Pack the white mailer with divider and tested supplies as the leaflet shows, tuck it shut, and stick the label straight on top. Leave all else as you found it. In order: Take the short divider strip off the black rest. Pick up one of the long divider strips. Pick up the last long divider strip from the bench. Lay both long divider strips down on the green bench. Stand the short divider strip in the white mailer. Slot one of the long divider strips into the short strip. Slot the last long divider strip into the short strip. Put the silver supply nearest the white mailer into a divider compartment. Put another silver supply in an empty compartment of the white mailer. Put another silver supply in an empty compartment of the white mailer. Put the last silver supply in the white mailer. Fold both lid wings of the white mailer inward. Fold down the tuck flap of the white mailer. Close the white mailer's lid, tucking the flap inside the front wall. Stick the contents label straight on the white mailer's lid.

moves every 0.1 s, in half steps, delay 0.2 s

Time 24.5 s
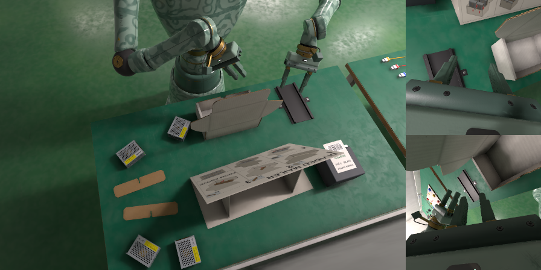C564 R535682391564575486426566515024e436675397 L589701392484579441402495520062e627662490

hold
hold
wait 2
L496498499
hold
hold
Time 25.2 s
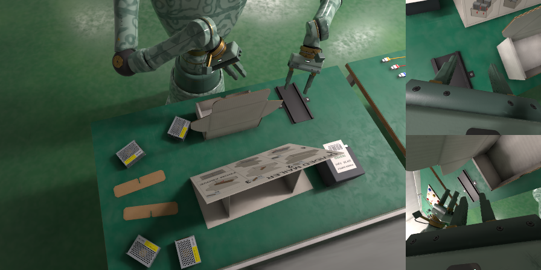C564 R535682391564575486426566515024e436675397 L592702391486579440403499522062e627661491

hold
L494502514499510498500
L489504531499522498500
L481506554499536498500
L473510575501550497500
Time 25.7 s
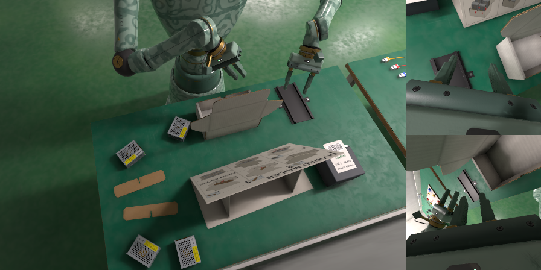C564 R535682391564575486426566515024e436675397 L591702392484579441403500525062e627661492

L468512590502558499500
L467512594502562499500
L467512596501564497500
L468514598503564497500
L469514600504564499500
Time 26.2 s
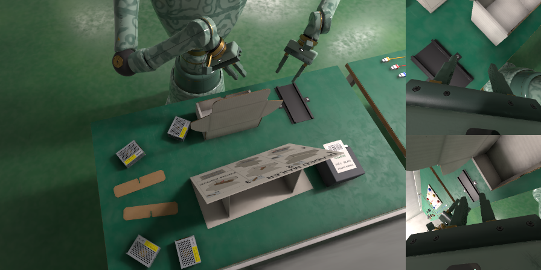C564 R535682391565575486426566515024e436675397 L585705412461580454424501565062e632647503

L471512599502564499500
L472512597502562499500
L476512589504558499500
L482508569504544499500
L489504545502530499500
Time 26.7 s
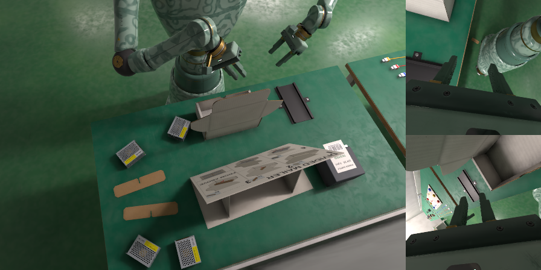C564 R535682391565575486426566515024e436675397 L577708438444581483473501596062e633635509

L495502523
hold
L499500503500502500500
hold
hold
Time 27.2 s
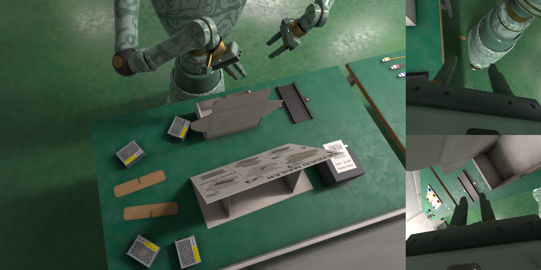C564 R535682391564575486426566515024e436675397 L574709448442582498496500600062e634634509

hold
B499497501
B497490502
B494483502
B492477503
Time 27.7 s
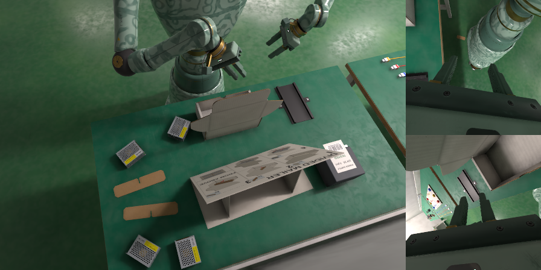C564 R535682391564575486426566515024e436675397 L574710449442582498497500600062e633634509

R496498501 B491471505
B489465506
B487460506
B486455507
B485452508
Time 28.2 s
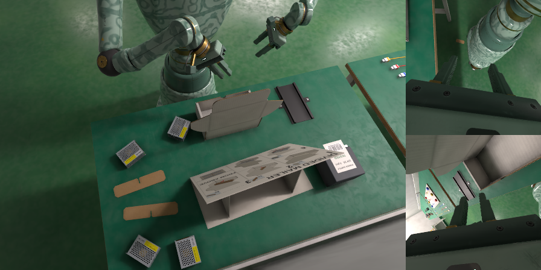C564 R520682392565575487426566514024e423675397 L558710450442582497495500600062e618634512

B484450508
B483448508
B483447508
B483447508
B484449508
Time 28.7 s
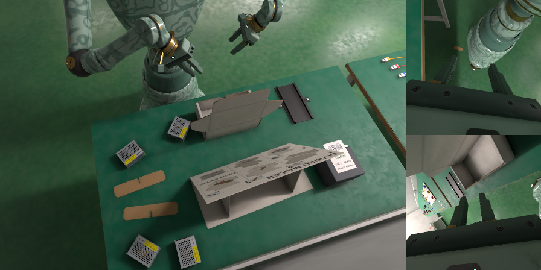C564 R494682394565575489426566512024e398675395 L531710453442582495492500600062e590634516

B484451508
B485454507
B486457507
B488462506
B490467505
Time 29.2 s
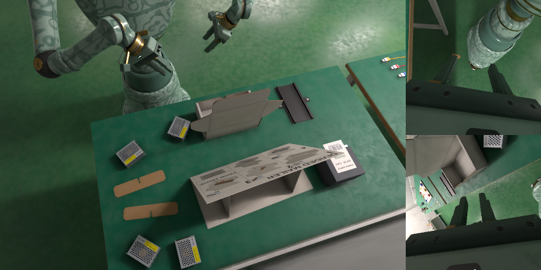C564 R469682394565575491426566509024e372675393 L504709454443582494489500599062e561634519

B491473504
B493479503
B496486502
B498493501
hold
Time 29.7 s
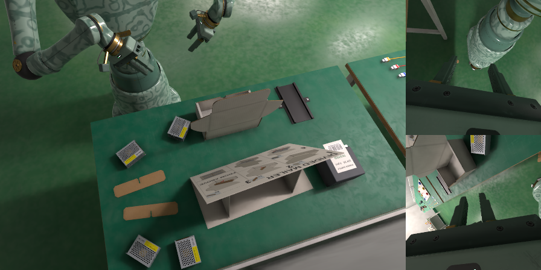C564 R454682394566575492425566508024e356675391 L488709454443582493488500599062e542634520

hold
hold
hold
hold
hold
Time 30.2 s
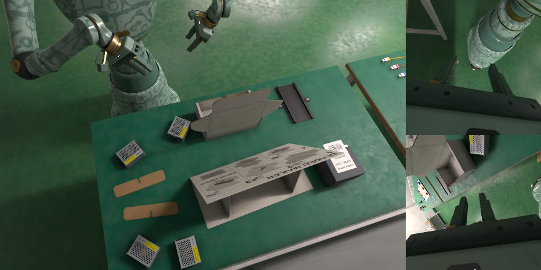C564 R454682394566575492425566508024e355675390 L487709454443582493488500599062e541634520

hold
B500498502
B501491509
B503482518
B505473527
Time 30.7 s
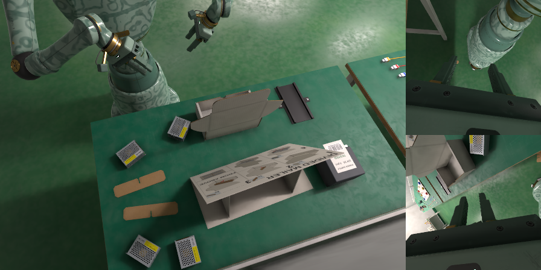C564 R454682394565575492425566508024e355675390 L487710454443582492487500599062e540634520

B507465536
B509457544
B510450550
B511445556
B513440561
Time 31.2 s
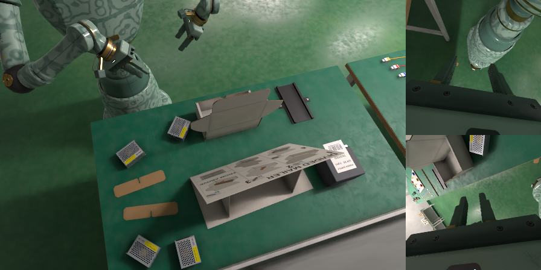C564 R450682390566575501425566498024e353675376 L476710455444582485474500597062e522634526

B514436565
B515433567
B515432569
B515432569
B515433568
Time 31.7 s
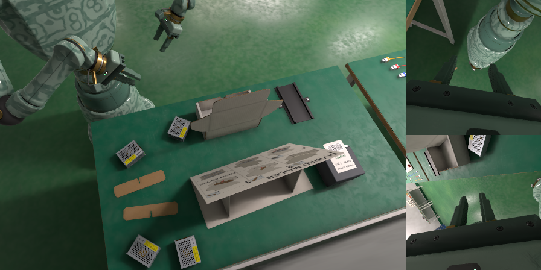C564 R444682381563575518428566478024e354675340 L451709450450582471450500586062e475634532

B515436566
B513439563
B512443558
B511449552
B509455545
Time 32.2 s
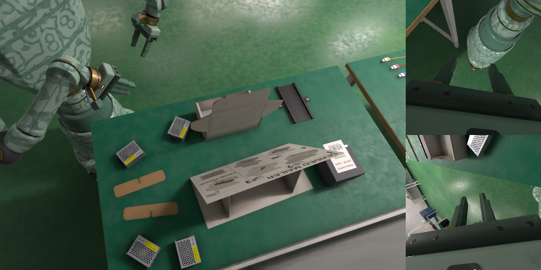C564 R441682373558575532435566463024e362675315 L433709442458582461432500573062e441634528

B507463538
B505471530
B504479521
B502488512
hold
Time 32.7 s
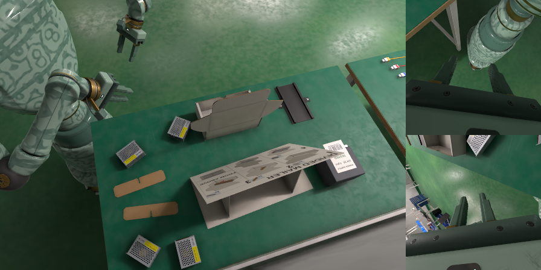C564 R440682367552575540441566454024e371675297 L422709434464582455422500562062e415634520

hold
R501506489495496497500e495488483
R502514466490492495507e490474461
R504526438481486493500e479458440
R503536417474480489505e464460438
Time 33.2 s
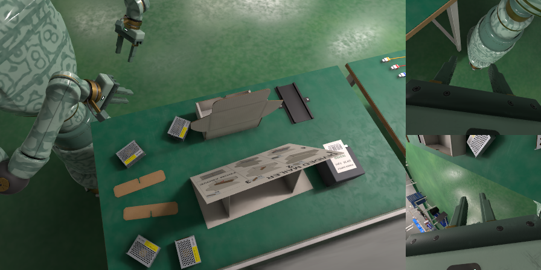C564 R440683365552576540443565450024e372674294 L421709434465582454421500561062e412634518

R506540406470478486500
R506544400469476487505
R507544397467476487500
R507542397467476487505
R505542398469476487500
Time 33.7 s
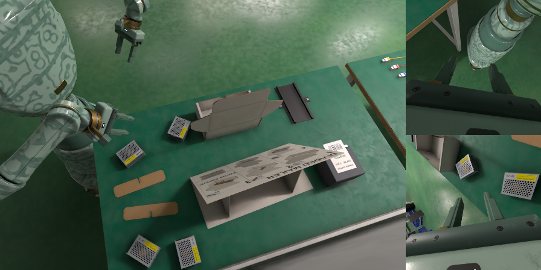C564 R442695338553580529464552423041e359664277 L421709434465582454421500561062e412634518

R505544398469478487505
R506544400467478487500
R508544399467476487505
R508542399469476487500
R508542399468476485506
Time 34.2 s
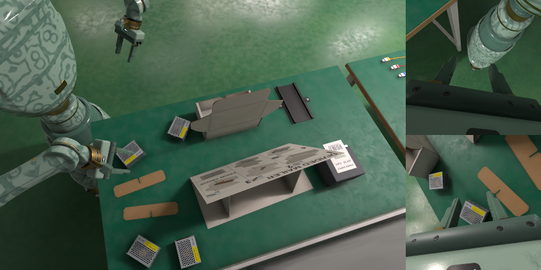C564 R443705314557580519486531406056e350661271 L421709434465582454421500561062e412634518

R507540401469478487500
R505536410471480488500
R504528434478484490500
R503518457486490494500
R502506479491496497500
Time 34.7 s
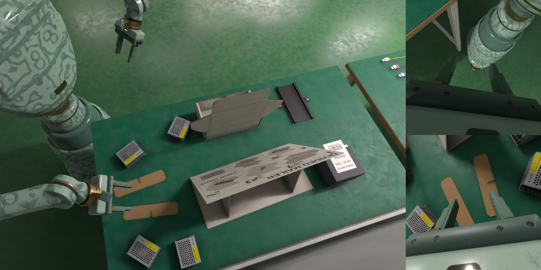C564 R445716288563577509509505401062e342659268 L421709434465582454421500561062e412634518

R500500494
R498500501500500500500
hold
R500498500
hold
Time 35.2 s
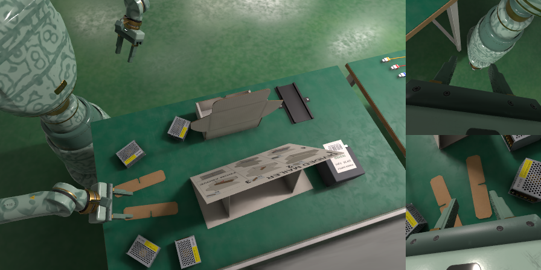C564 R445718284564576508513499401062e341659268 L421709434465582454421500561062e412634518

hold
hold
R501498502
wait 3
R501508497
R503518495
R504532492
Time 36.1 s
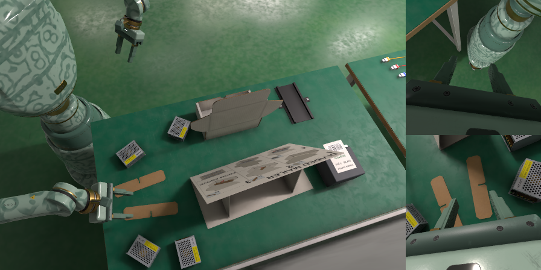C564 R445718284564576508513499401062e342658268 L421709434465582454421500561062e412634518

R507544489
R507550489e516514512
R506546492e516514510
R504536492500500500500
R499528498
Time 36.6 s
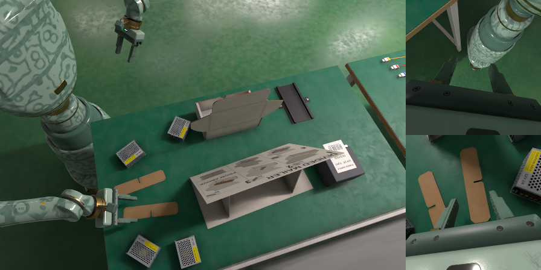C564 R447729281564576508513500401062e345663270 L421709434465582454421500561062e412634518

R499516498
R500510500
R500504500
hold
hold
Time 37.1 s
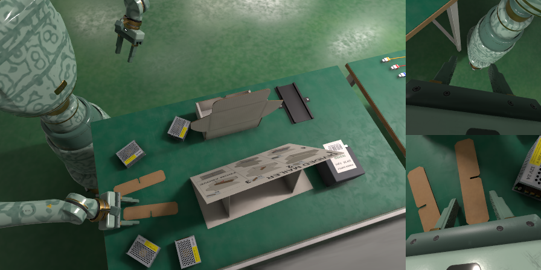C564 R447734281564576508513500401062e346665272 L421709434465582454421500561062e412634518

R500502500500500500478
hold
hold
hold
hold
R499502498500500500496
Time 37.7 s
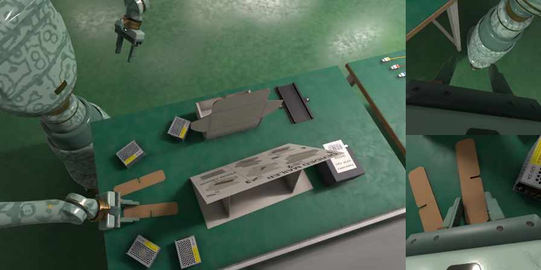C564 R447734281564576509513500401043e346665272 L421709434465582454421500561062e412634518

hold
hold
R499490498 L506496486498494507490
R496472499 L515490468497486516469
R488448502497498499500 L526484444491474526500
R478432511496492495500 L534478422489466537493
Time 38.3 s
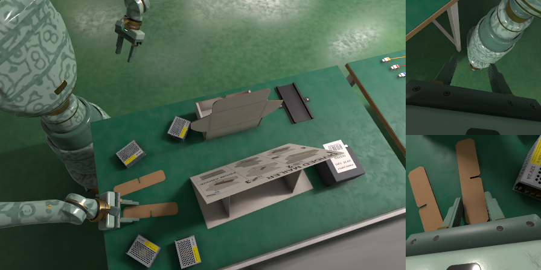C564 R447733281564576509513500401043e346664271 L422709433464581453420499560052e412635518

R477434534494480487500 L540472408489460543500
R483444560489466478500 L545470402487458544500
R490456581485454471500 L547472401485456545500
R495462596483448466500 L547472403485456547500
R495466604482444464500 L549470403485456547500
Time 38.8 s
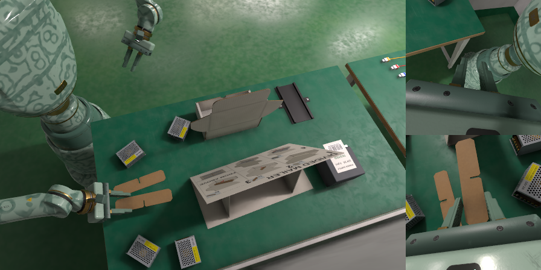C564 R443718288569571514527493404043e338658267 L431703412457562434410474534024e417656509

R491468605482444464500 L552470404487456544500
R491466605482442464500 L551472408487456544500
R491466605482444464500e546458492 L548474418487460540500
R492474588487454471500e558444490 L533482444490472528500
R494480567489466478500e569428493 L518490469494482514500
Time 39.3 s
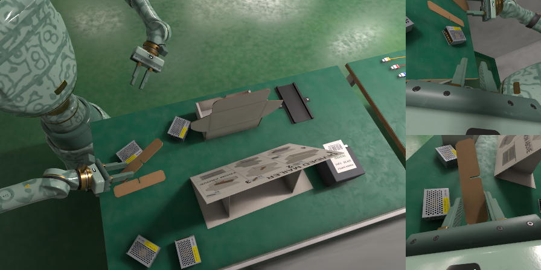C564 R442709315575552541563463432043e338657266 L444696385467535412422438504024e420674493

R493484552490472482500e573424500 L511496482497488509500
R492484547489474485500 L508496487498492507500
R490488543491474486500
R493492532494482489500
R497496516
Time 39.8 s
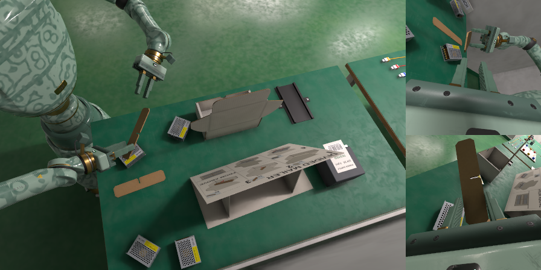C564 R441703332569542559571442459043e354641265 L449693375477526406433426496024e420679486

hold
hold
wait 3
L501500502
hold
hold
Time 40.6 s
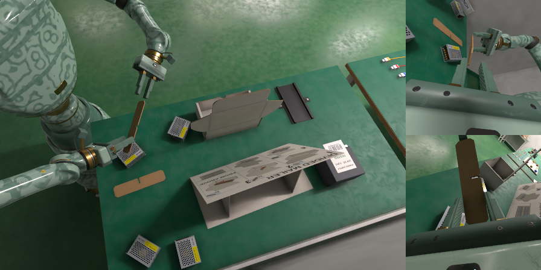C564 R440702336566540564571438466043e358638266 L450693375478526406433426496024e420679486

hold
L500502492499500498500
L501506483
L499510471499500498500
L497512463499500498500
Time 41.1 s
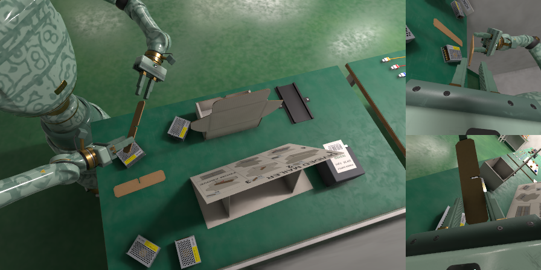C564 R440702336566540564571438466043e358638266 L450694374478526406433426496024e420680486

L494512462499498498500
L493508464
L493506473
L496504482
hold
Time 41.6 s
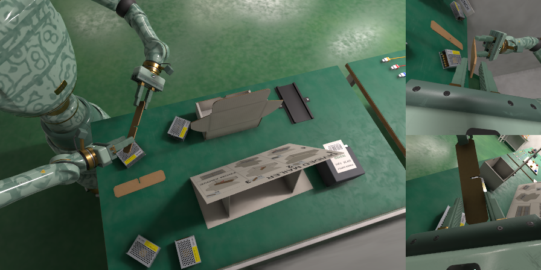C564 R440702336566540564571438466043e358638266 L449697365479526406432427496024e422683479

hold
hold
L498500501500500500494
hold
hold
L500498500500500500494
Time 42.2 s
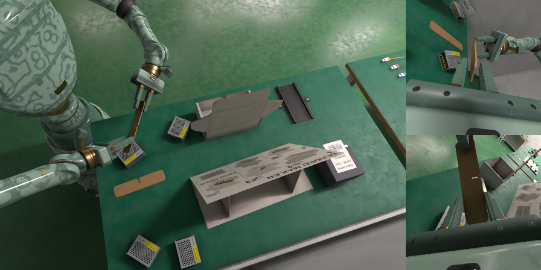C564 R440702336566540564571438466043e358638266 L448697363479526406432427496023e422684477

hold
L500498500500500500496
hold
L498500501500500500497
hold
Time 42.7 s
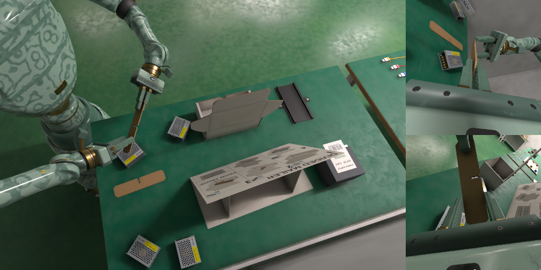C564 R440702336566540564571438466043e358638266 L448697363479526406432427496006e422684477

hold
hold
hold
R501498502500500500515
hold
hold
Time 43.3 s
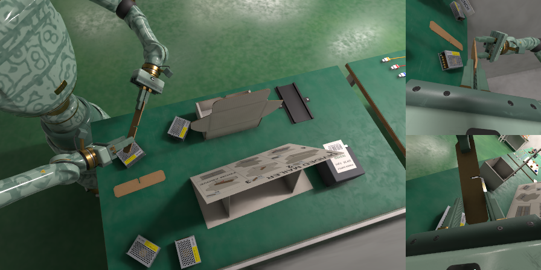C564 R440702336566540564571438466043e358638266 L448697363479526406432427495003e422684477

hold
R494496494
R485492486
R475486472501502502500
R466482458502506506500 L501496502
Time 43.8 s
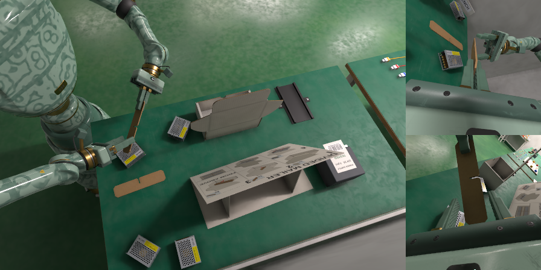C564 R439701335566540564571438466058e357637265 L448697363479526406432427496003e422684477

R469492449504516513500 L500486506495498506500
R484510448510530524500 L497468511490492516500
R494520460513532527500e434556491 L497456516488488523500
R499520469510526524500e439572500 L497456518488490523500
R502518472507524521500e454562506 L498458515488490521500
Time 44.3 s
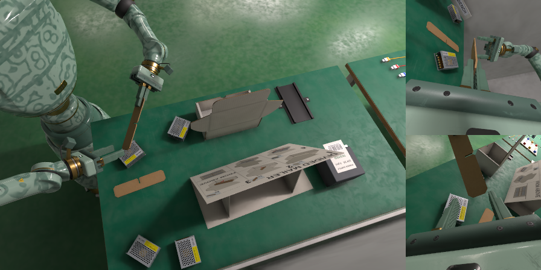C564 R433701324570546555572450452058e346634262 L448693365481520404438422496003e421684478

R502518474506524519500 L500460515488490521500
R505516477507522517500 L500460515488490521500
R506522471509528522504 L497450524486486530500
R506534458513540534500 L494432540482480543500
R504540453515548539500 L489430558485476553500
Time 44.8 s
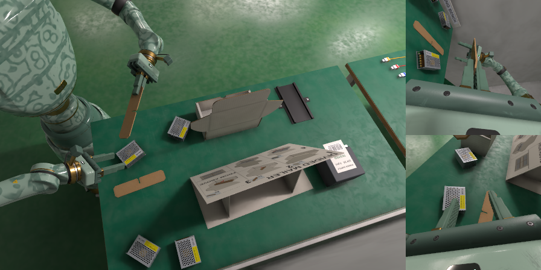C564 R433707316570558542566470431062e335649263 L448680370490505401459409500003e414685485

R503540455515550541500 L485448572493474559500
R503534461513542536500 L480478577504476560500
R502524474508528525500 L478510576514478558500
R501514483504516513500 L479530567521480554500
L482542556525482545500
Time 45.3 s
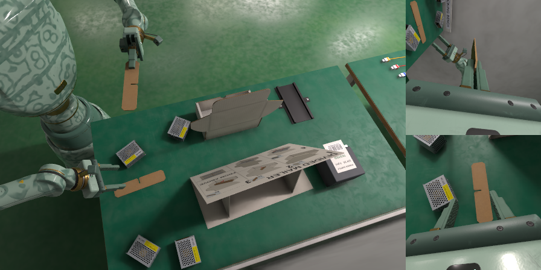C564 R434716306562574525541497409062e337654265 L445670387511503401505400498003e406675503

L482548548525484538500
R500498500498500501500 L485550545523486535500
L490552547523484533500
Re503494497 L490552547524484528500
L486558548526484530500
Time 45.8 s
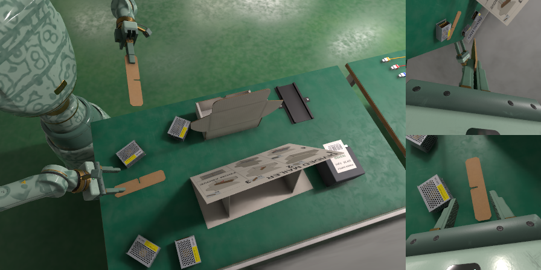C564 R434718305560577523536500407062e338654265 L441682401521530407544412482003e412640517

R498504501 L485574557529478539500
L479584567531472545500
L475594573530466547500
L478594570526460548500
L486594561521456546500
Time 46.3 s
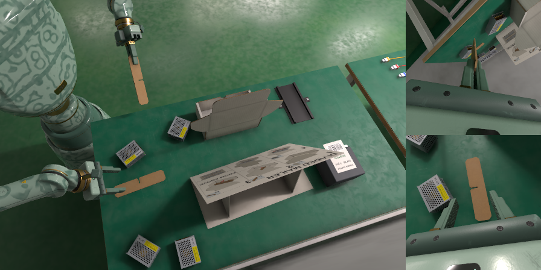C564 R434718305560577523536499407062e339653265 L437700417525559423574437476003e411630519

L489594552516452545500
L492596542511448543500
L494598533509448541500
L496604522506448540500e512568479
L497610516506448540500e512576473
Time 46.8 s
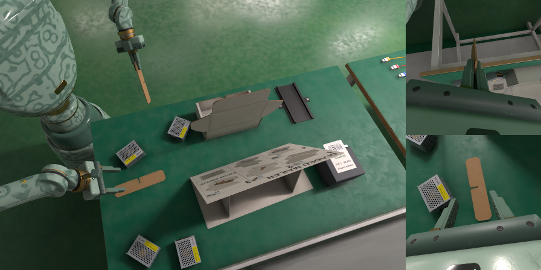C564 R434718305560577523537499407062e339653265 L434727432524580445597477509003e411637519

L499614509508450539500
L495616504508450539500
L495616497510452537500
L494616495511456534500
L493616492513458534500
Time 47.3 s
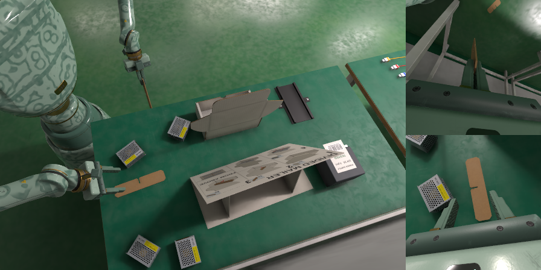C564 R434718305560577523536499407062e339654265 L433758435515591460584509554003e413658511

L491614492515458533500
L489610493517458533500
L489602493518462530500
L494576494514472523500
L495548497509482514500
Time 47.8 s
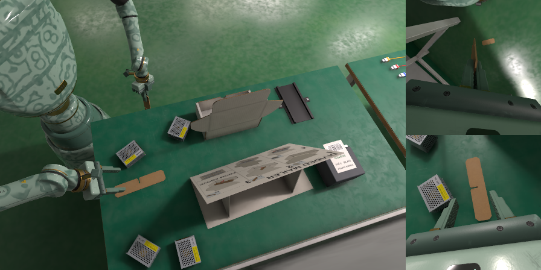C564 R434718305560577523536499407062e339654265 L431789433499597475550522584003e414680493

L498522501504492507500
hold
hold
hold
hold
hold
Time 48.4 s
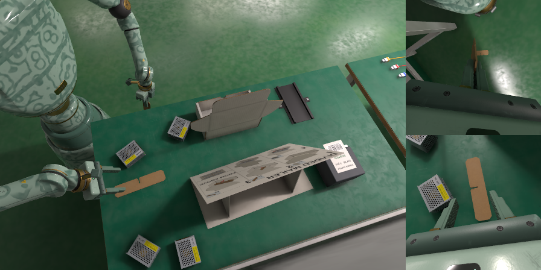C564 R434718305560577523537499407062e339654265 L430798432492598480538521590003e414687481

hold
R497500499
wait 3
R502508499
R503518497
R505534496502500499500
R505546494
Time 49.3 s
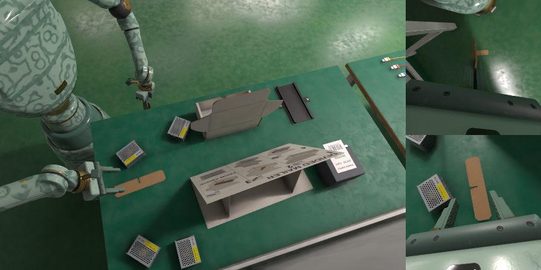C564 R434718304560577523537499407062e339654265 L430798432492598480538521590003e414687481

R506548492
R505546494
R503536497
R500528500
R499518498
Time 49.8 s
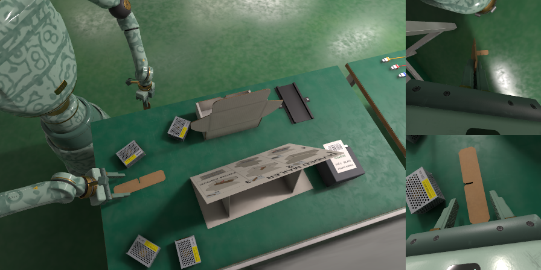C564 R436731303560576524537500407062e341660268 L430798432492598480538521590003e414687481

R500510500
R500504500
hold
hold
hold
